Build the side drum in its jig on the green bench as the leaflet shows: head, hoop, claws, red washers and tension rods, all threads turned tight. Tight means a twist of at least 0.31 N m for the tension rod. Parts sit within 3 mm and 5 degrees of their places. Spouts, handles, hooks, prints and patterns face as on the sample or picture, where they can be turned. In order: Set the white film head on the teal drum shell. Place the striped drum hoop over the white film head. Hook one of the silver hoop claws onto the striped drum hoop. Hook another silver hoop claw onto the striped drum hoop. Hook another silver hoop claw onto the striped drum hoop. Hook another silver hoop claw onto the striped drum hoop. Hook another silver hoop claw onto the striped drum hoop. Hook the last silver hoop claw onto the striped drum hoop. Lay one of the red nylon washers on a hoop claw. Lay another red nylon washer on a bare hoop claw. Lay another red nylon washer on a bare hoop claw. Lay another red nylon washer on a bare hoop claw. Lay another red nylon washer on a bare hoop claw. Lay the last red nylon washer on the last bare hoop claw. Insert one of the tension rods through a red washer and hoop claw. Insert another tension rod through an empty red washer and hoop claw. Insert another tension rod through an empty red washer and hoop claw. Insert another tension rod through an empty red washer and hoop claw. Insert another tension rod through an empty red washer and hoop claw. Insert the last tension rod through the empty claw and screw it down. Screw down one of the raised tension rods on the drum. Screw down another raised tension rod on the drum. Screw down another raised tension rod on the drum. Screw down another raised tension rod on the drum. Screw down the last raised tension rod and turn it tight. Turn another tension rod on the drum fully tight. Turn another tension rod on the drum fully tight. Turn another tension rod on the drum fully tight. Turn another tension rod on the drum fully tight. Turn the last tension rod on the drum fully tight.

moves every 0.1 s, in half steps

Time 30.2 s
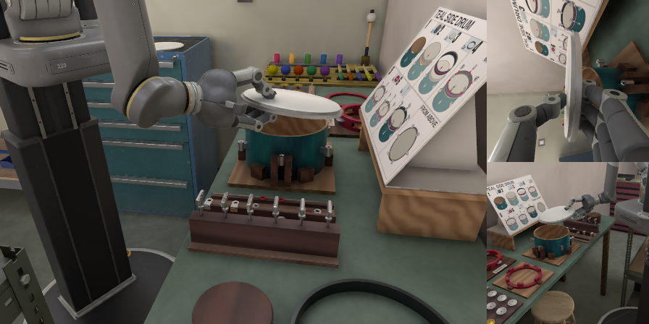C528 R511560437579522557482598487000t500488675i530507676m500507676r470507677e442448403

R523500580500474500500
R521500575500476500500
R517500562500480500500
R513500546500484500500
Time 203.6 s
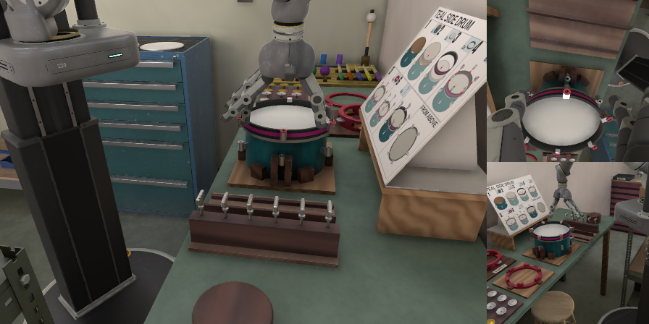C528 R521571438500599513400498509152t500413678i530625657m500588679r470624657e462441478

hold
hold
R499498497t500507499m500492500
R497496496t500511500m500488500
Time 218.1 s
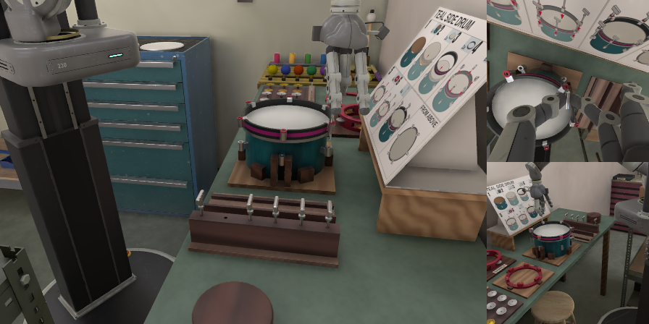C528 R552564449498600492506492401002t500486675i530602674m500511677r470605672e468448475

R498528499
R498522499
R500516500
R497508501499500497500
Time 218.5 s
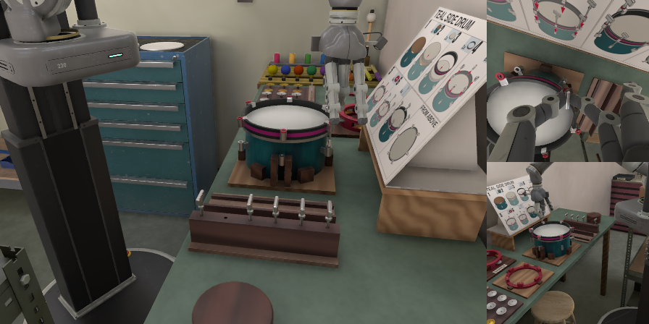C528 R552569449498600492505492400002t500486675i530602674m500511677r470605672e470450475

R495502502497500496500
R493498505497500496500
R495498506497500496500
R499498502
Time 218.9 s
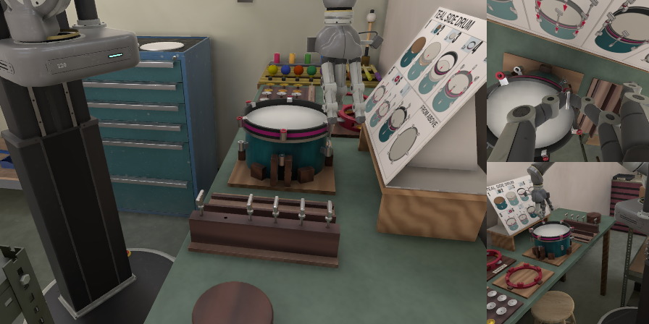C528 R551569450501599490505490401002t500486675i530602674m500511677r470605672e468448477

R501500498
R502504496
R501510498500502500500
R500508500500516500500
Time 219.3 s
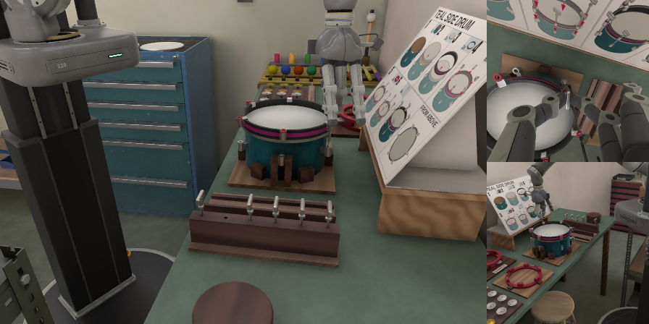C528 R551570450501599489503489401002t500486675i530602674m500511677r470605672e469449477

R500504500500534500500
R500504500500558500500
R500504500500580500500
R500504500500590500500
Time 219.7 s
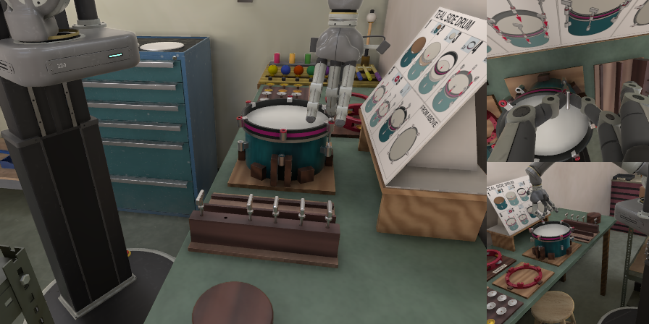C528 R551570450496599491455490411002t500486675i530602674m500511677r470605672e470453480

R500502500500586500500
R500498500500568500500
R500496500500546500500
R499494502500522500500
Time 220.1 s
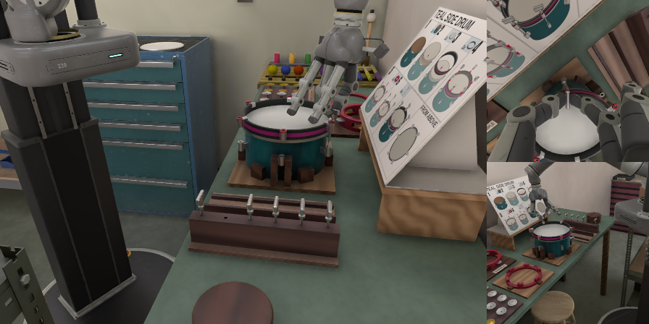C528 R551569450492599493422490438002t500486675i530602674m500511678r470605672e472457483

hold
hold
hold
R500498500500502500500t500507497i500503498m500489495
R500498500499504502500t500501500i500501500m500499500
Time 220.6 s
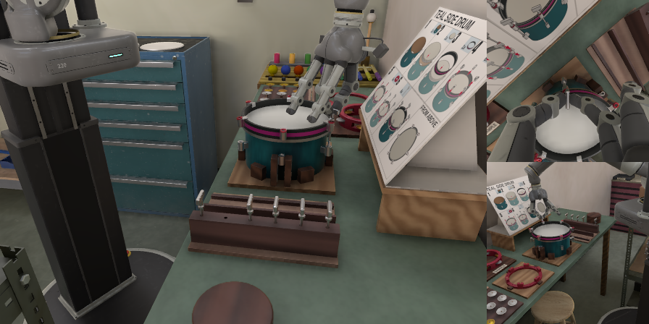C528 R551569450492599493420489441002t500486675i530602674m500511678r470605672e472457483

R500498500499508502500t500499500m500501500
R500498500498512504500t500497500i500501499m500503500
R500496500498510504500t500496499m500503499
R500492500498504504500t500496499m500504499r500501499
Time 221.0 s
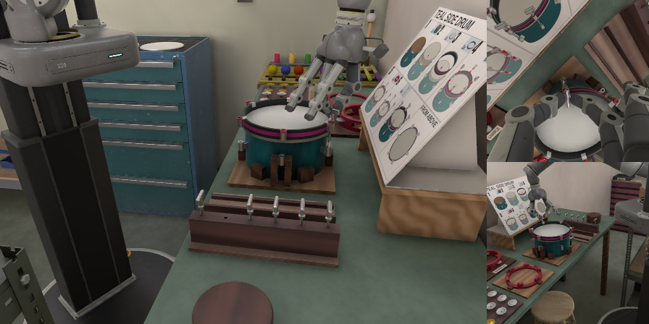C528 R551569450489599493417487446008t500483676i530602674m500514678r470605672e473459484

R498480495498490504500t500498500i500502499m500503500r500504498
R497468487496476503500t500498500i500510494r500509493
R493462474499462502500t500499501i500515490m500502501r500512491
R488464461500448500500i500515489r500513491
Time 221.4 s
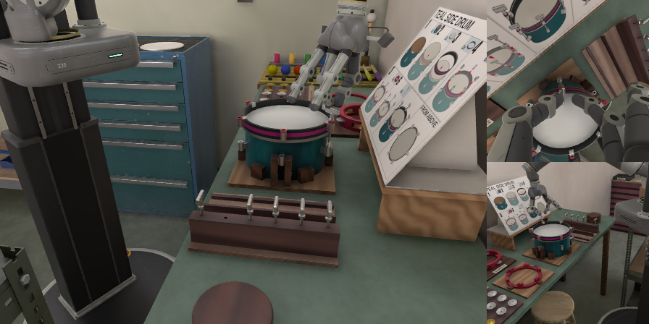C528 R551563447489599489427484433014t500480675i530610669m500517678r470612667e472456482

R484472441501436498500i500511491m500501500r500511492
R482482427503428499500t500499500i500508493r500507494
R482496418502424501500i500505496r500504496
R481506415502424501500i500505496
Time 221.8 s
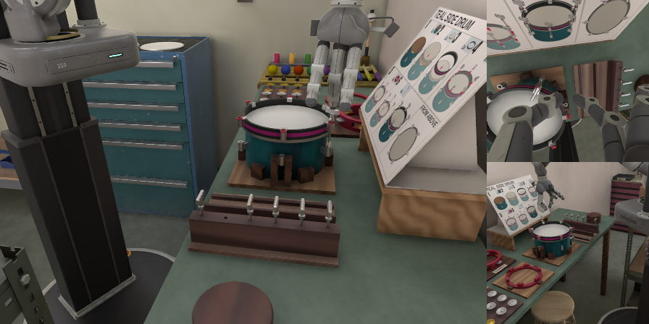C528 R547559431496599486472486405015t500479676i530619662m500518678r470623658e467446472

R481510417503424499500i500505496
R479508416501424498500i500504497r500501499
R479508412500422500500
R479510412502420501500
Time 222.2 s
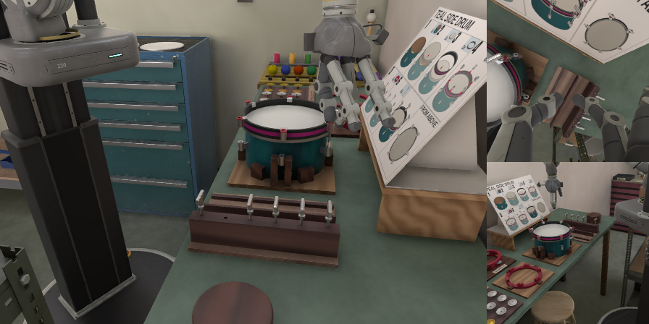C528 R543561415503599487524487404016t500479676i530624658m500518678r470624657e464441457

R481512412502420501500
R481510412502422501500
R481512417502426501500
R483520421502430501500
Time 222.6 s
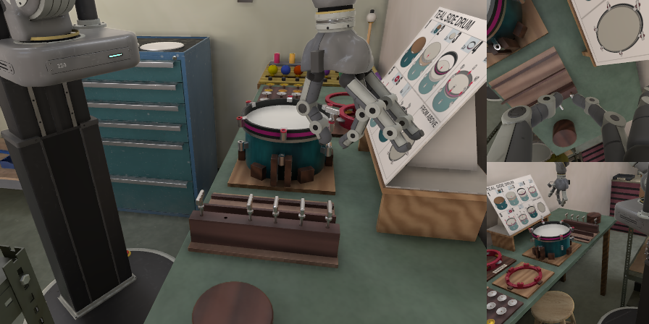C528 R539564393509599493580488441016t500479676i530624658m500518678r470624657e459441437

R485536430502438501500
R488550443500450500500
R492558462500464500500
R495558478500478500500
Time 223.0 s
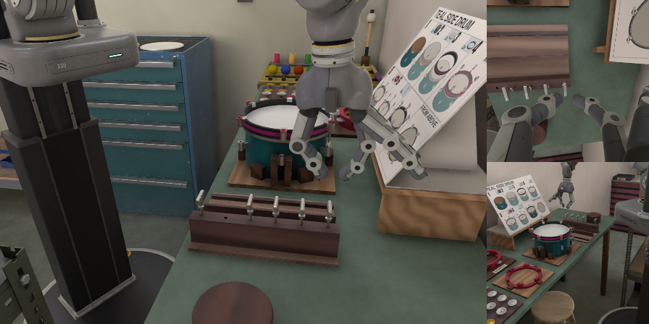C528 R536572381510599497596489474016t500479676i530624658m500518678r470624657e459449423

R495546487500488500500
R498528495
R499512497
hold
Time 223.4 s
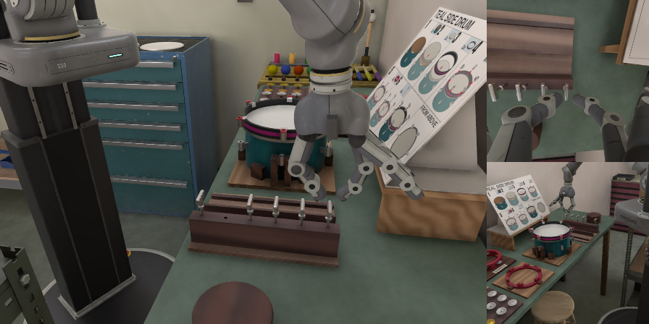C528 R536581379510599498598490482016t500479676i530624658m500518678r470624657e460453420

hold
hold
R500504500
R500508500
R502516501
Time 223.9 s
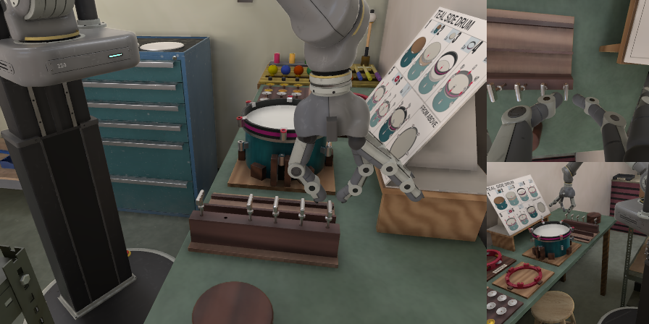C528 R536582379510599498598490481016t500479676i530624658m500518678r470624657e460454419

R501522503
R499524502e510512503
R500522500
R500516500
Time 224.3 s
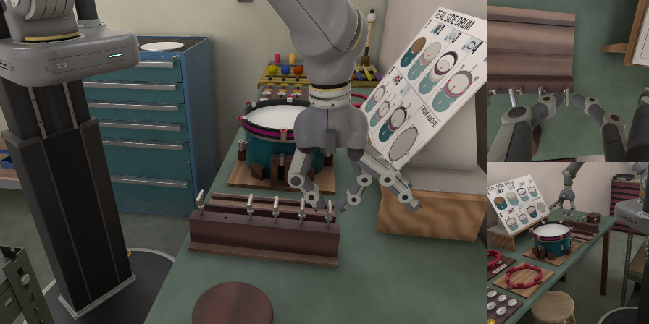C528 R536587379510599498598490481016t500479676i530624658m500518678r470624657e462457419

R500512500500498500500
hold
hold
Rt500504500m500496500
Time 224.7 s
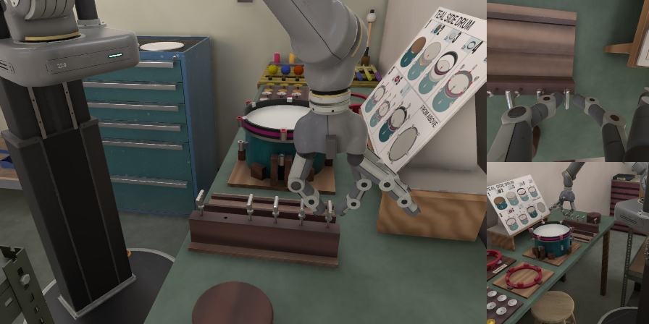C528 R536589379510599498598490482016t500479676i530624658m500518678r470624657e463458419

Rt500505500m500495500
hold
Rt500505500m500495500
Rt500505500m500495500
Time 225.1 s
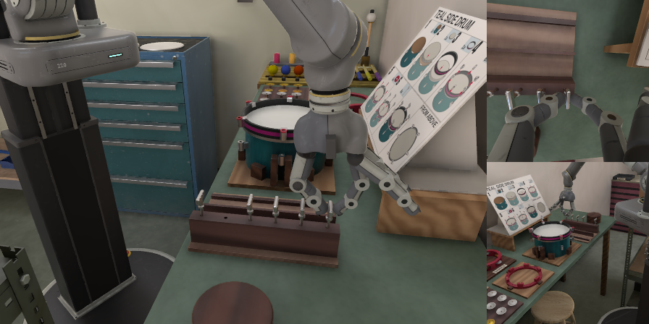C528 R536589379510599498598490482006t500484676i530624658m500513678r470624657e463458419

Rt500502500m500499500
Rt500504498i500499500m500492497r500499502
Rt500509495i500496503m500484492r500496504
Rt500513493i500493506m500478489r500493506
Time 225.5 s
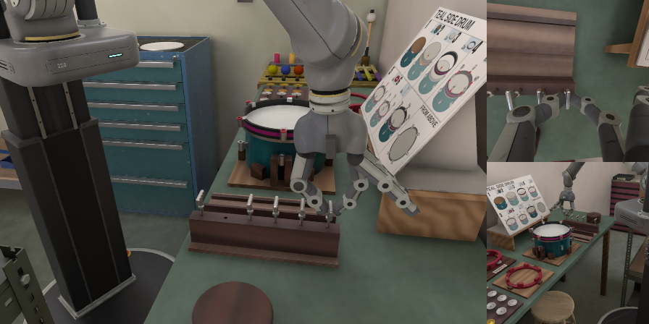C528 R536589379510599498598490482003t500485676i530619662m500511678r470624658e463458419

Rt500513494i500493505m500480490r500493506
Rt500513494i500494504m500480490r500492506
Ri500495504r500492506
Ri500492505r500492506
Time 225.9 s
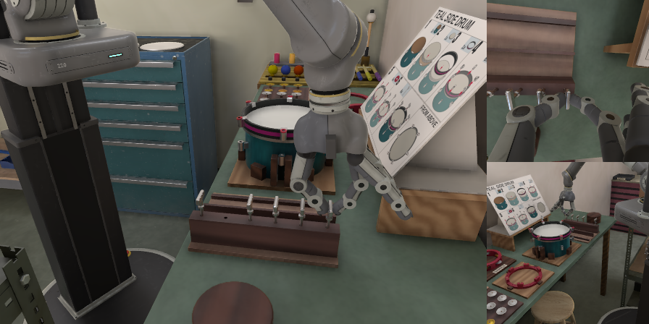C528 R536589379510599498598490482002t500486675i530611668m500511677r470613666e463458419

R500492500r500492505
R500484500r500492505
R497472501i500495502r500492504
R497460501t500513495i500495502r500492504
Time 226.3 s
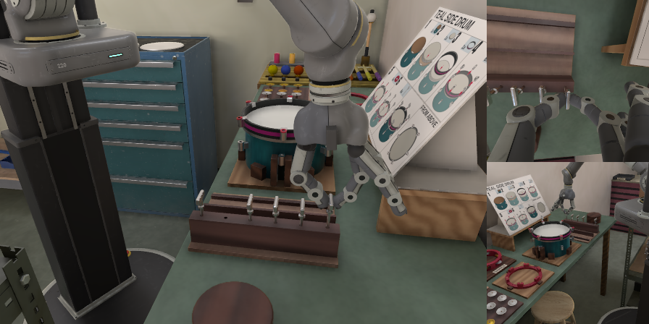C528 R536584379510599498598490482002t500486675i530602673m500511677r470603672e462455420

R500452500i500495502r500493503
R500452500i500494503r500493503
R500454500
R500456500
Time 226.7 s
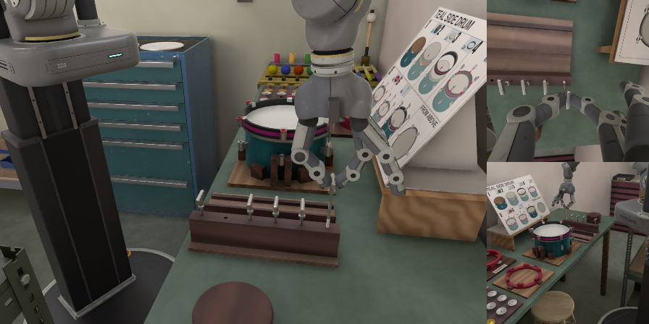C528 R536574379510599498598490482002t500486675i530596676m500511677r470595676e459450421

R500468500
R500482500
R501492498
hold
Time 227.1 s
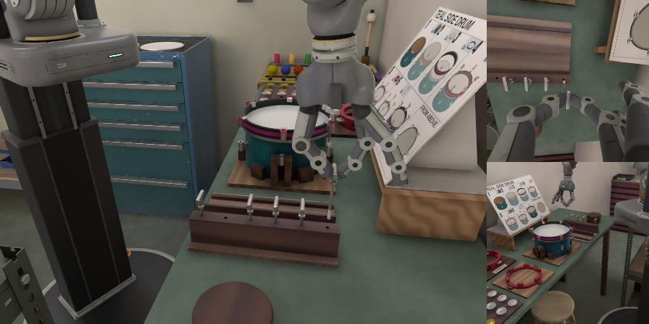C528 R536570379510599498598490482002t500486675i530595676m500511677r470595676e457447422

R500498500
hold
hold
R501496507
R503488517
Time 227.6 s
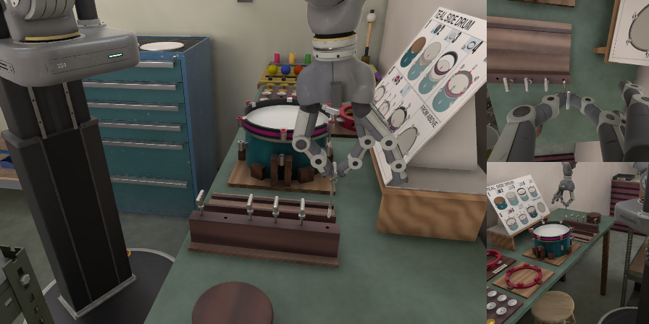C528 R536569380510599498598490482002t500486675i530595676m500511677r470595676e457447423

R507478535
R510472552
R513466569500502500500
R516460581
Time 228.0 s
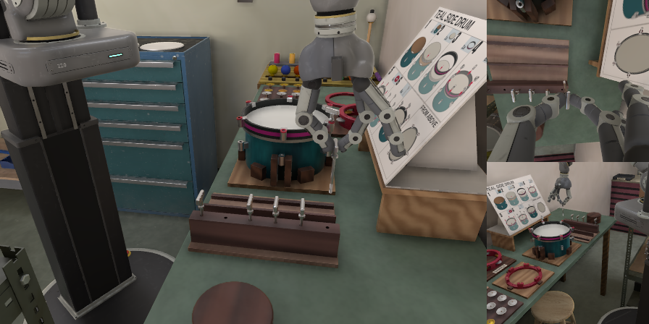C528 R539562393511599498598489481002t500486675i530595676m500511677r470595676e456442429

R518456591
R519456594
R519458594
R520458595
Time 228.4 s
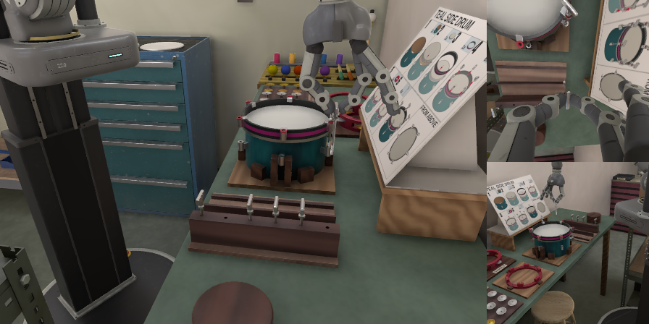C528 R543553414511599498598489481002t500486675i530595676m500511677r470595676e455435441

R520456596
R518456596
R519458594502502501500
R519460592
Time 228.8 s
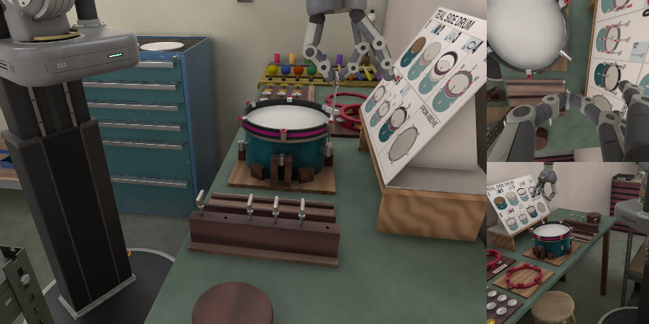C528 R547543435510599498597490480002t500486675i530595676m500511677r470595676e453431451

R520468595500500500500
R520478599
R520492599
R520506599
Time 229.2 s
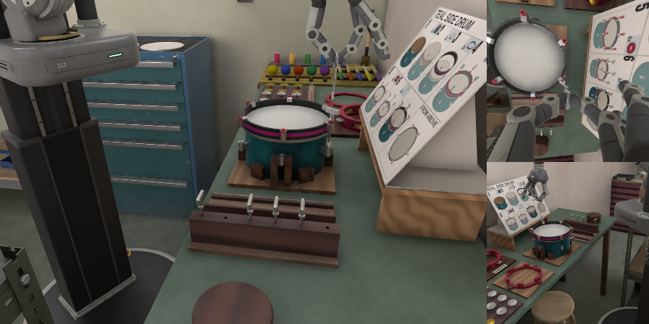C528 R552540457510599498598490480002t500486675i530595676m500511677r470595676e454431460

R521516597
R519520594500502500500
R514520580
R513518564
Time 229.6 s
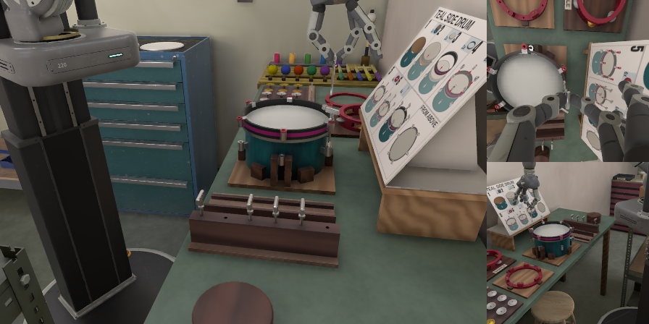C528 R556544477510599497597490479002t500486675i530595676m500511677r470595676e458435469

R509512545
R505506527
R503502513
hold
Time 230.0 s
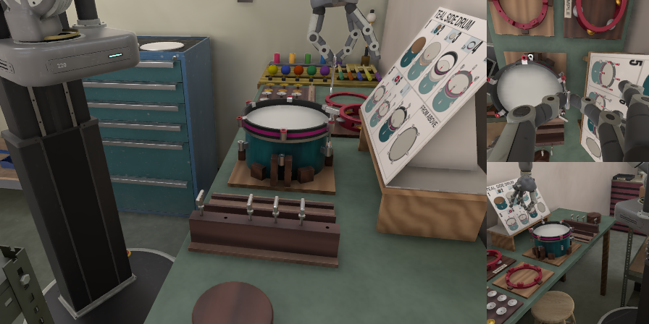C528 R557545482510599497597490480002t500486675i530595676m500511677r470595676e460438472

hold
hold
R498510499
R498520499
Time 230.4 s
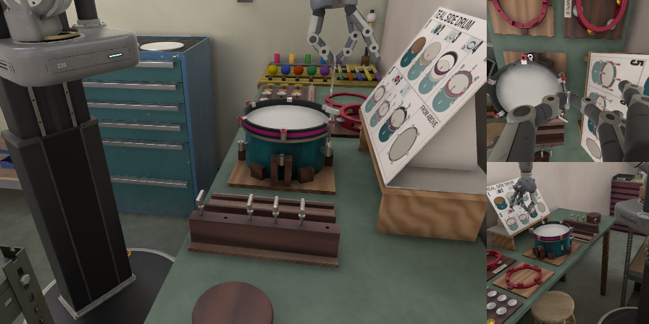C528 R557547482510599498597490480002t500486675i530595676m500511677r470595676e460438472

R498522499
R500518500
R500516500
R500512500
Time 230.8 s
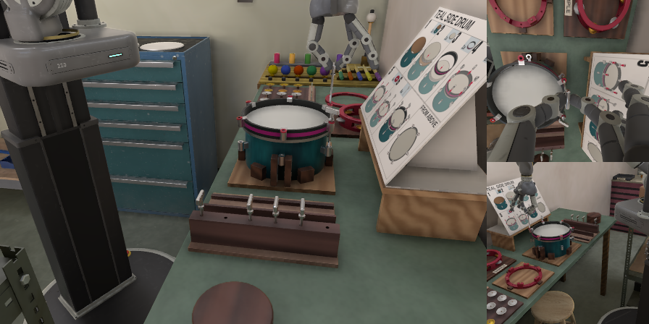C528 R557551482510599498597490480002t500486675i530595676m500511677r470595676e462439472

R500508500
R498506499
hold
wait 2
R500500500
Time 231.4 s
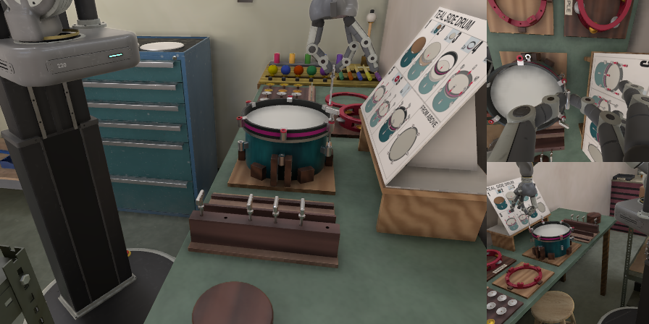C528 R557552482510599498597490480002t500486675i530595676m500511677r470595676e462440472

R498502499
R498504499
R500508500
R500514500
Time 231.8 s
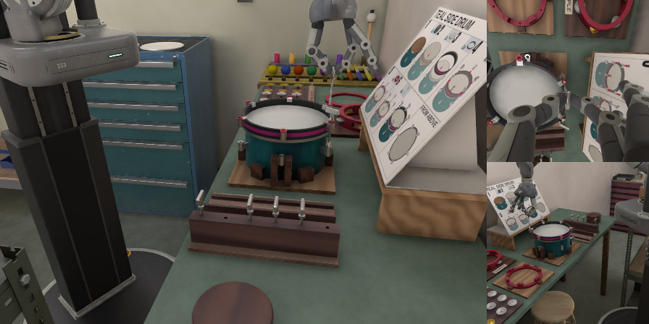C528 R557554482510599498597490480002t500486675i530595676m500511677r470595676e462440472

R499520497
R499526497
R498532499
R498534499
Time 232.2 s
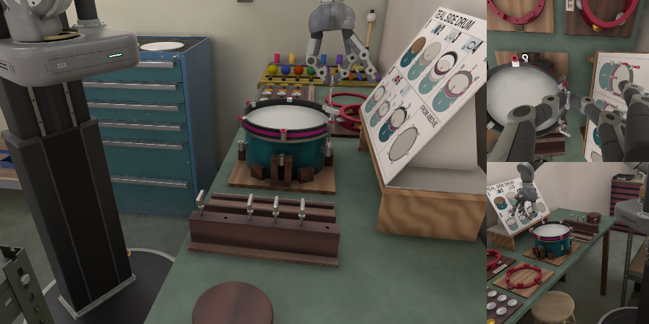C528 R557559481510599498597490479002t500486675i530595676m500511677r470595676e464442472

R498532499
R498528499
R498528499
R500522500
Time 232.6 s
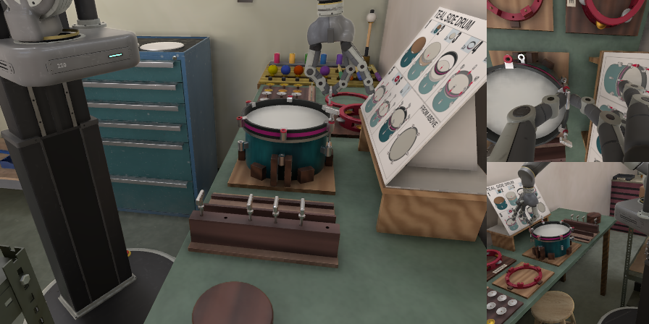C528 R556567481510599498597490480002t500486675i530595676m500511677r470595676e466445472

R500516500
R496508498
hold
R500498500
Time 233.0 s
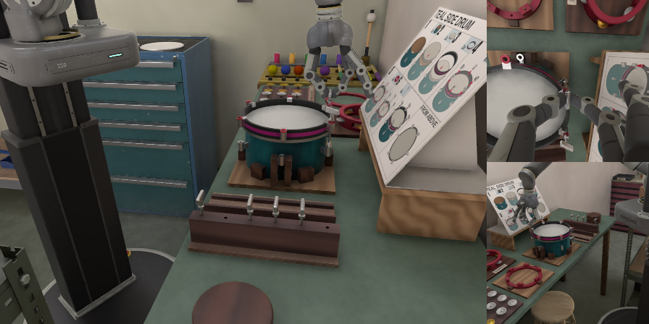C528 R556569481510599498597490479002t500486675i530595676m500511677r470595676e467446472

hold
R502504501
R502508501500502500500
R500508500500516500500
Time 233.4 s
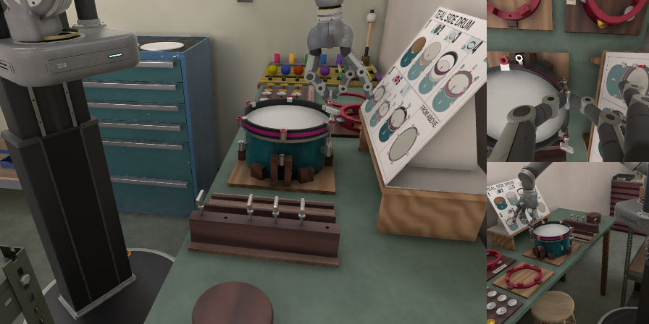C528 R556570481510599497597490477002t500486675i530595676m500511677r470595676e468447472

R500504500500534500500
R500504500500558500500
R500502500500580500500
R502502501500590500500
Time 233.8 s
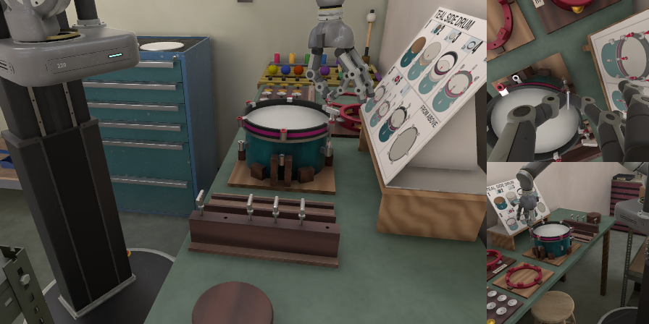C528 R556570481508599493574490434002t500486675i530595676m500511677r470595676e468448478

R500502500500588500500
R500498500498568499500
R500494500498544499500
R501494498500522500500
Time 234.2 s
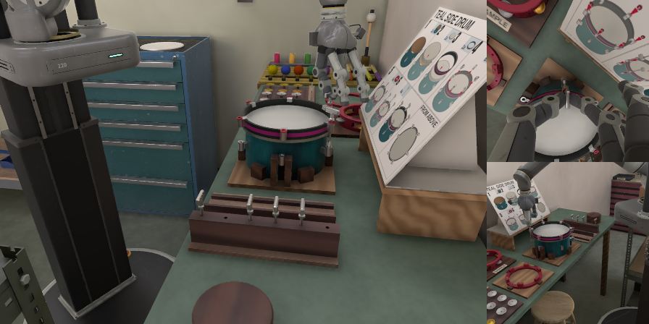C528 R557570481504599490539489408002t500486675i530595676m500511677r470595676e468451485

hold
hold
hold
hold
R498498499
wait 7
Rt500513494m500481492
